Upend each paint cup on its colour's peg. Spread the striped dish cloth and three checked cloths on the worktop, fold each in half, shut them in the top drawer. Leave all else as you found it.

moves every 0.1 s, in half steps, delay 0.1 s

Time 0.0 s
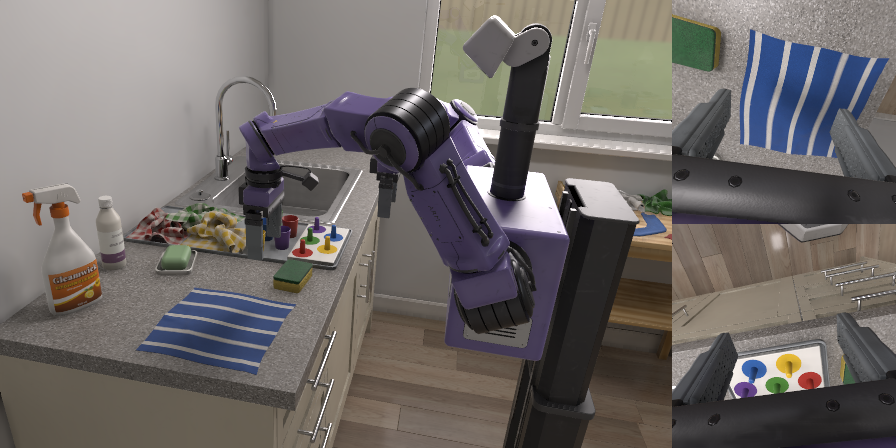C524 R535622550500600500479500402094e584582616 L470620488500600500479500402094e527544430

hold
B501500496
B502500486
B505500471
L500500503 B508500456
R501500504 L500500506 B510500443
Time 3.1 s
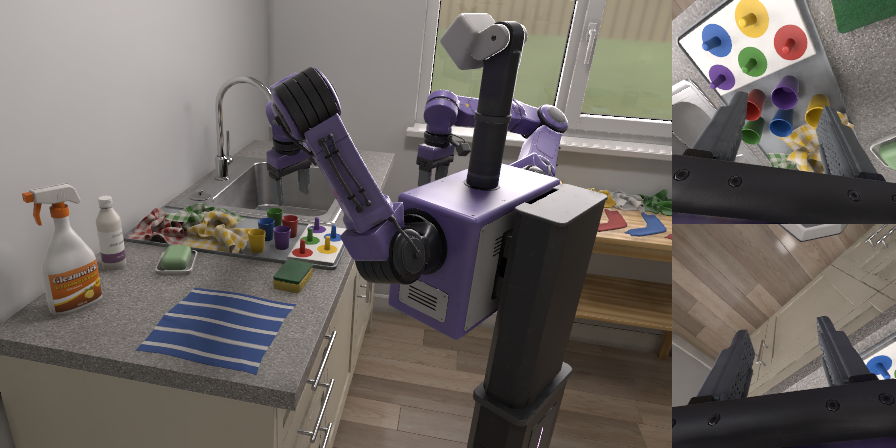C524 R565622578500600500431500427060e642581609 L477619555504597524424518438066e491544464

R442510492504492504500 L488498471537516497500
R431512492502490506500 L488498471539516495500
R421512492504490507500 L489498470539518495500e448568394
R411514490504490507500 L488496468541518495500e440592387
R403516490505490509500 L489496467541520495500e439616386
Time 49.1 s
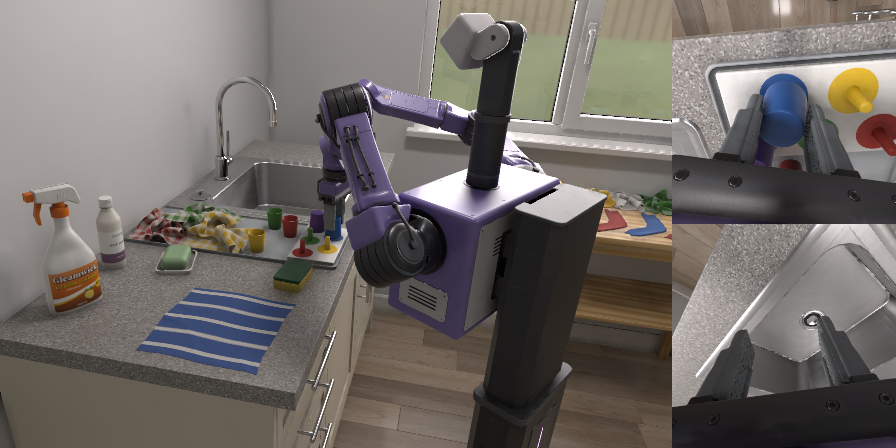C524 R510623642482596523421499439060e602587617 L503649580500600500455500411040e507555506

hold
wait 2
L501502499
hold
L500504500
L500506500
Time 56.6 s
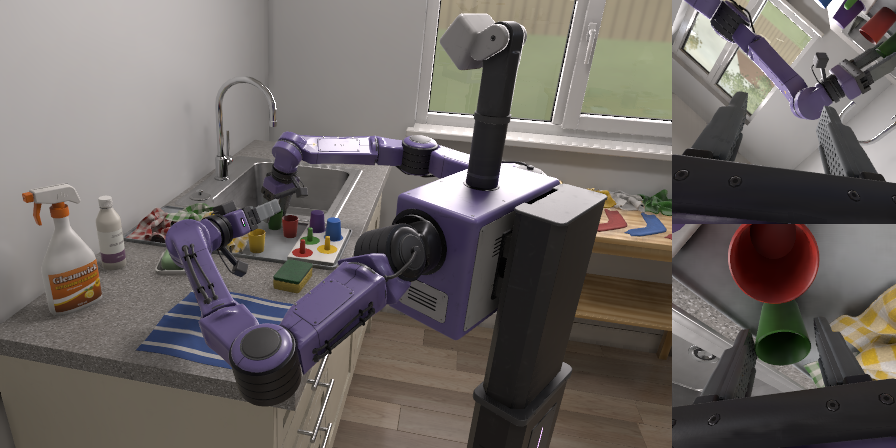C524 R460652599477596518439500421055e557600593 L466613522553500585424545547066e482624405

hold
R500500500500500500497
hold
R501500499500500500497
hold
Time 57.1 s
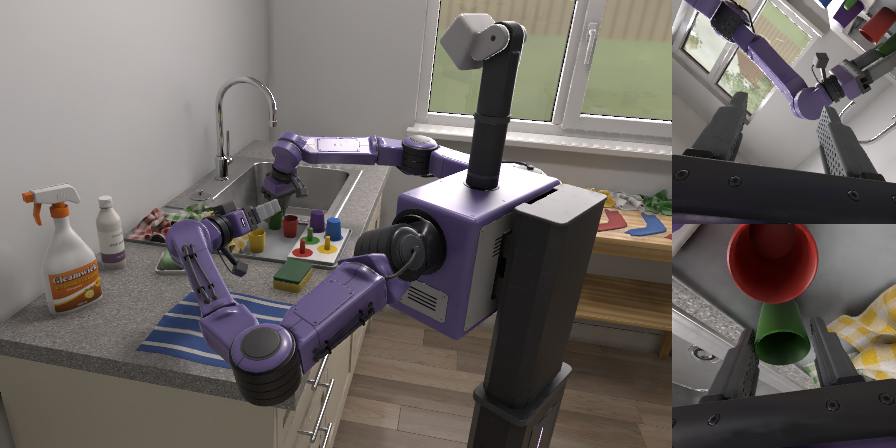C524 R460652599477596518439500421049e557600592 L466613522553500585424545547066e482624405

R501500501500500500497
hold
R500500500500500500497
hold
hold
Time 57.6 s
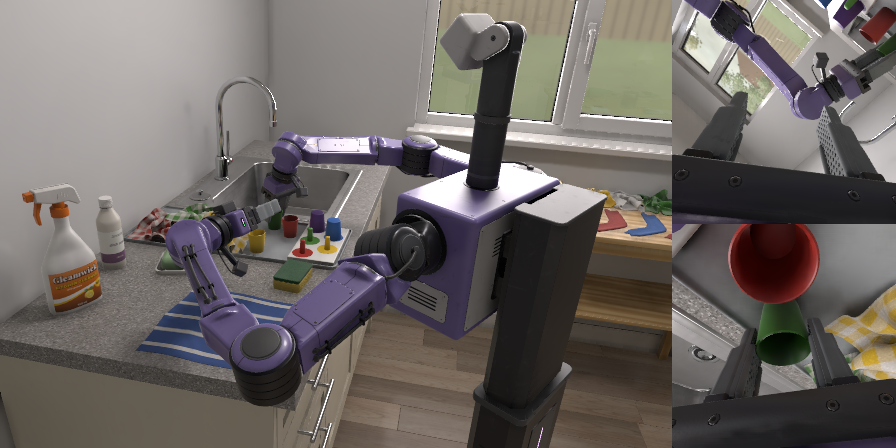C524 R460652599477596518439500421044e557600593 L466613522553500585424545547066e482624405

hold
hold
R500486500
R501470501
R501448501
R501436501
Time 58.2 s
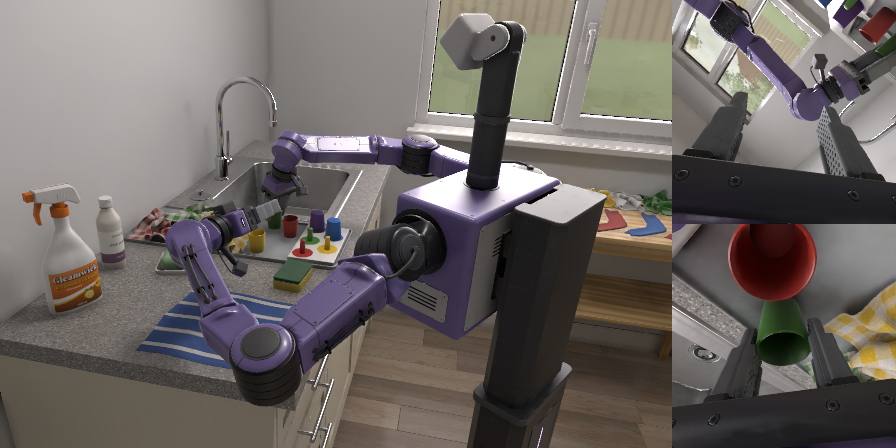C524 R460650599477596518439500421044e557599592 L466613522553500585424545547066e482624405

R500428500
R500424500
R500430500
R501440499
R503456495494502502500
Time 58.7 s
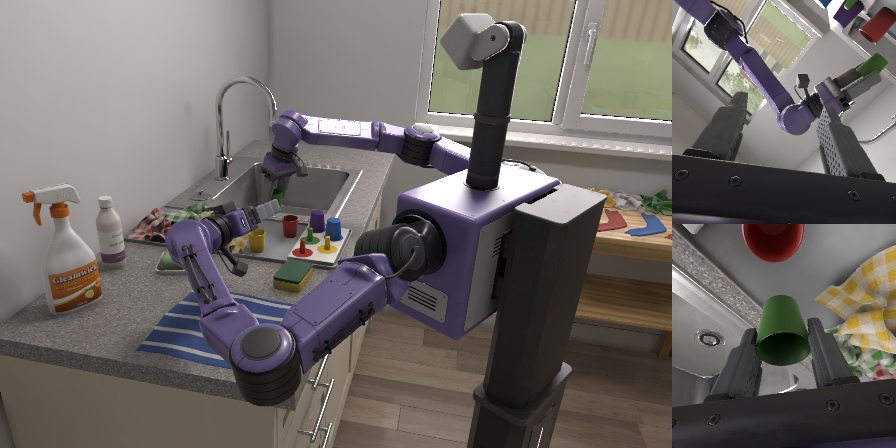C524 R460636599477596518439500421044e556592590 L466613522553500585424545547066e482624405

R506470489488504505500
R511480485480506507500
R514486480475506508500
R516488475472506511500
R517488471471504512500
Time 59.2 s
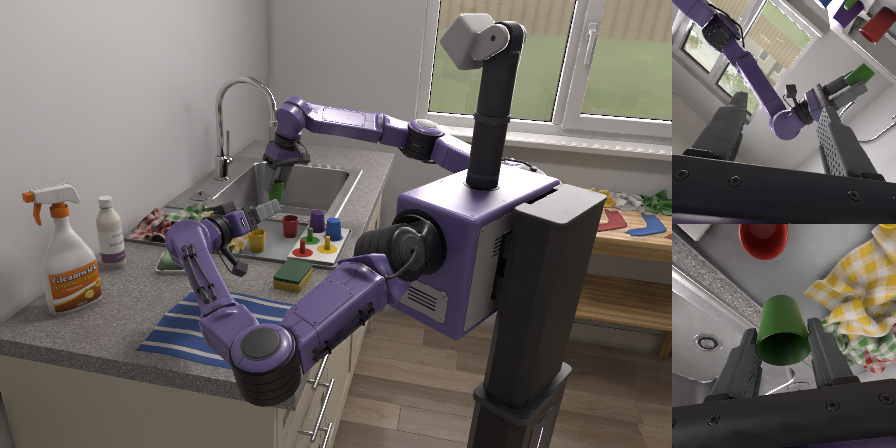C524 R461629597474596510437490423044e559590593 L466613522553500585424545547066e482624405

R520486469468506512500e537528545
R520486466465506512500
R523486463464506513500
R525486462462506515500
R526486460461508516500
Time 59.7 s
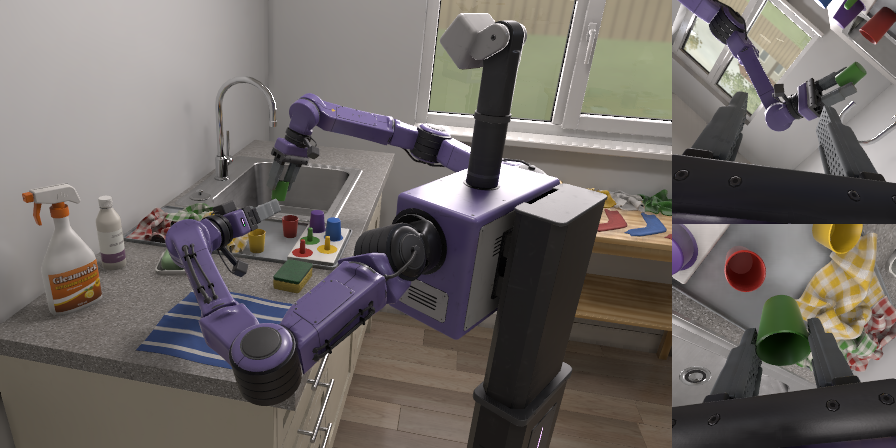C524 R465627590465593490436468431044e566595601 L466613522553500585424545547066e482623405

R528484459459508515500
R529484458459508515500
R530484455458508516500
R530486455458508516500
R528486456456508517500
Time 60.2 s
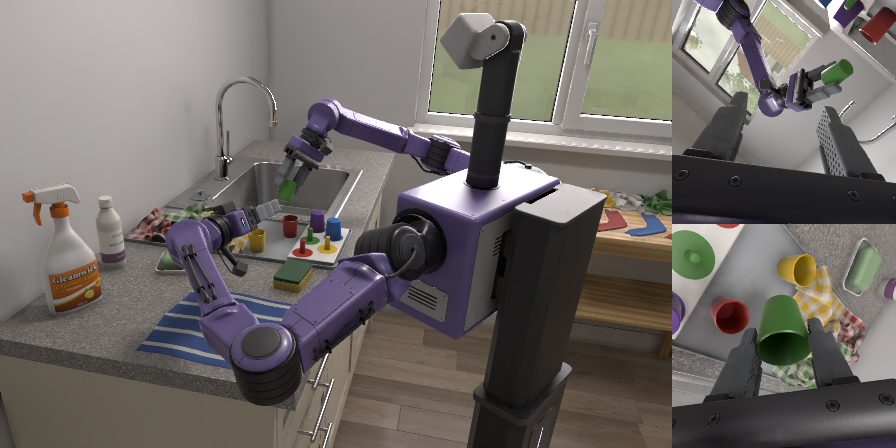C524 R471624581454582467437443447044e575605609 L466613522553500585424545547066e482623405

R529484458456508517500
R529484458456508517500
R531484459458508516500
R529484461458506516500e541574501 L501500501
R528484462459506515500 L509500510
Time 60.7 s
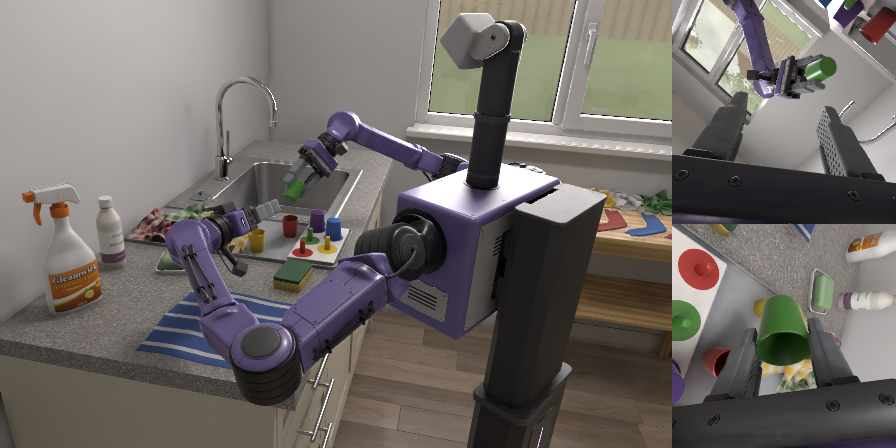C524 R477621573442563448443423471044e585619613 L466613522553500585424545547066e482623405

R526486463459506515500e541564495 L514500522
R526486466462508515500e545548500 L525500537e480460510
R526486469464508513500e549538502 L530500549
R524486470465506512500e548528503 L539502559500502500500
R521486473467506514500e544524501 L541500565
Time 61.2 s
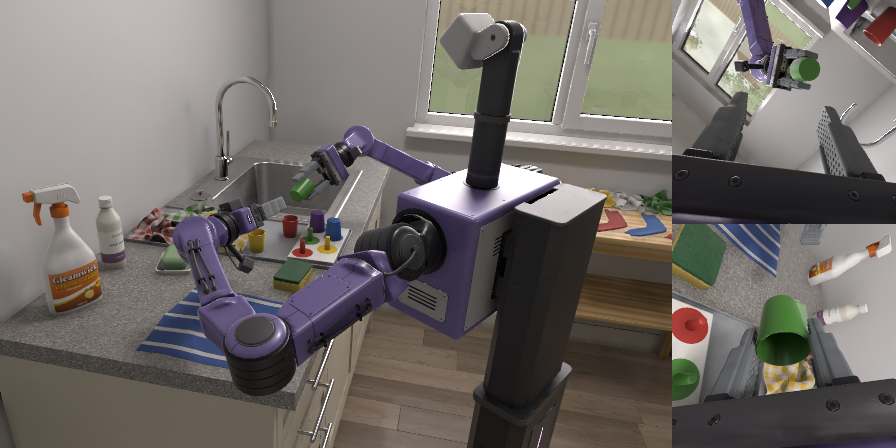C524 R482617565433540437451413497044e594631613 L469613527553500585424545547066e479619406

R518488476468506512500e541520501 L541500568
R517490480472506511500e536524498 L541500568e459402547
R515490481474504510500e529524496 L539502565
R512492487478504509500e522522494 L538502560
R508494491e514514495 L532502552
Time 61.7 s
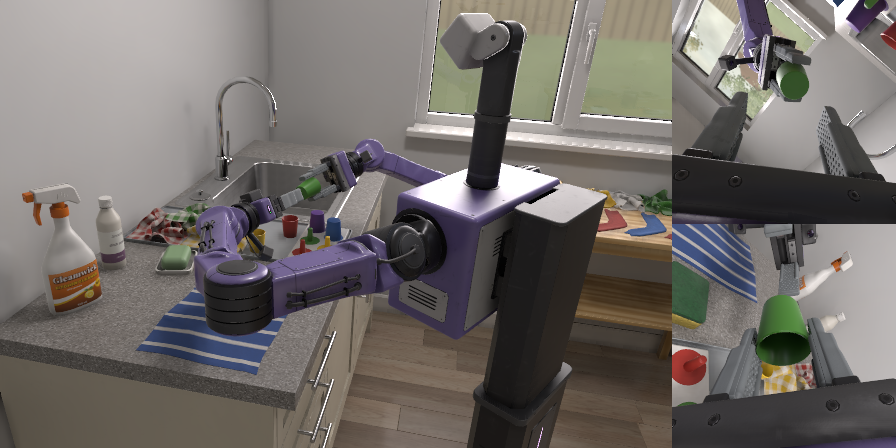C524 R486615560428520434459411518044e602635613 L478613540554500584425545548066e471600414

R503498495493500504500e509506498 L529500544
Re503502500 L526500538
L523500535
L522500534
L519500534
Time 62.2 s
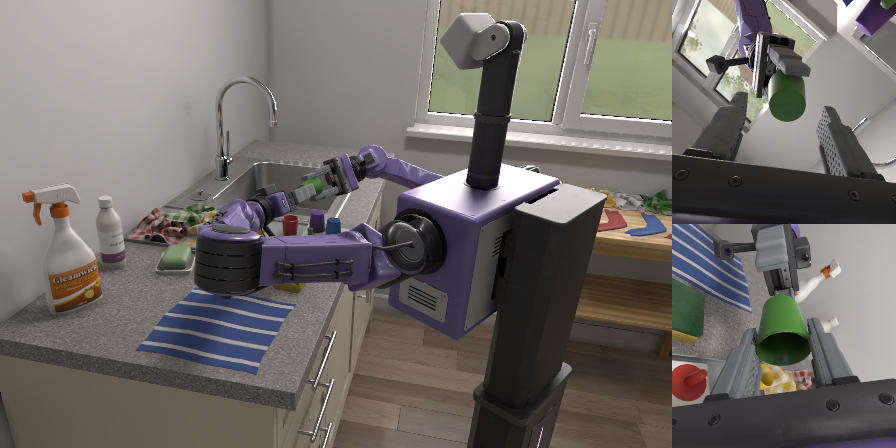C524 R487614559427514433461411524044e604637612 L484613550554500584425545548066e466592423

L519500531
L517500528
L514500522
L510500518
hold
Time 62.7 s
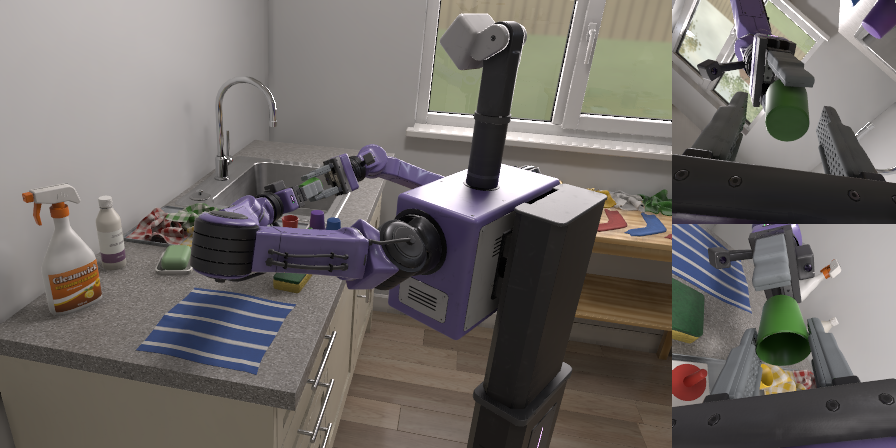C524 R487614559427514433461411524044e604637612 L488613556554500584425545548066e463589429

L504498504
hold
hold
L500500500
hold
L500500500500500500497
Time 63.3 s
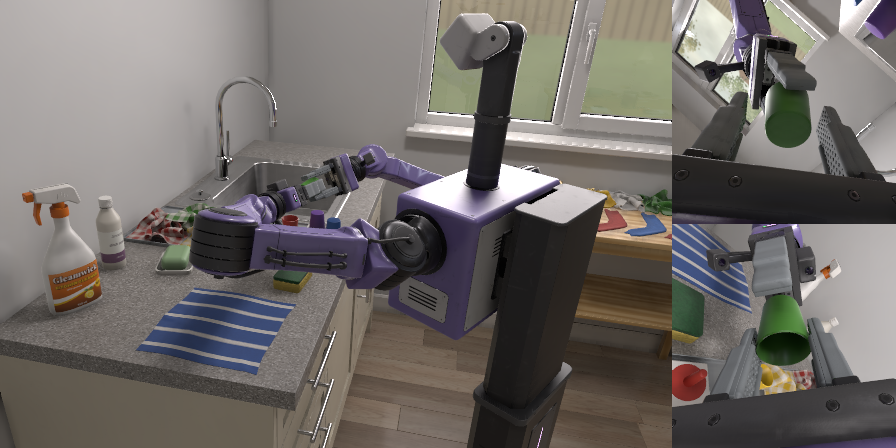C524 R487614559427514433461411524044e604637612 L488613557554500584425545548066e463589431

hold
L500500500500500500497
hold
L500500500500500500497
hold
